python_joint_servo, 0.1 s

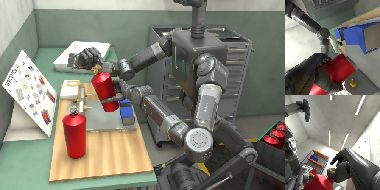R joints 59 8 -28 67 141 -83 -68, 465 38 302, -42 87 -24, -11 22 97, 8, tips 17 30 124, 16 63 125, 6 44 74, -10 40 66, -21 39 60. L joints 44 53 -50 132 59 -31 -70, 441 54 159, 86 -36 -35, 38 92 -1, 70, tips 20 -1 125, 21 -86 125, 4 -85 126, -12 -86 122, -27 -86 110. Torso joints 249. Base. Camera 554 1194 762, -21 -86 -46, -98 21 5
right.servo_j([1.021, 0.135, -0.496, 1.166, 2.468, -1.443, -1.192])
right.gripper.move(0.008)
right.move_thumb(0.017, 0.030, 0.124)
right.move_index(0.016, 0.063, 0.125)
right.move_middle(0.006, 0.044, 0.074)
right.move_ring(-0.010, 0.040, 0.066)
right.move_little(-0.021, 0.039, 0.060)
left.servo_j([0.763, 0.934, -0.878, 2.300, 1.035, -0.534, -1.225])
left.gripper.move(0.070)
left.move_thumb(0.020, -0.001, 0.125)
left.move_index(0.021, -0.086, 0.125)
left.move_middle(0.004, -0.085, 0.126)
left.move_ring(-0.012, -0.086, 0.122)
left.move_little(-0.027, -0.086, 0.110)
torso.move(0.249)
base.move(0.000, 0.000, 0.000)

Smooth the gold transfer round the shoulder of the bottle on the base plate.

right.servo_j([1.028, 0.129, -0.497, 1.151, 2.470, -1.453, -1.193])
right.move_thumb(0.012, 0.030, 0.124)
right.move_index(0.016, 0.064, 0.125)
right.move_middle(0.006, 0.043, 0.075)
right.move_ring(-0.009, 0.040, 0.066)
right.move_little(-0.021, 0.040, 0.059)
left.servo_j([0.842, 0.974, -0.948, 2.263, 1.256, -0.479, -1.421])
left.gripper.move(0.055)
left.move_thumb(0.012, -0.057, 0.113)
left.move_index(0.021, -0.055, 0.120)
left.move_middle(0.005, -0.068, 0.122)
left.move_ring(-0.011, -0.077, 0.121)
left.move_little(-0.027, -0.085, 0.110)
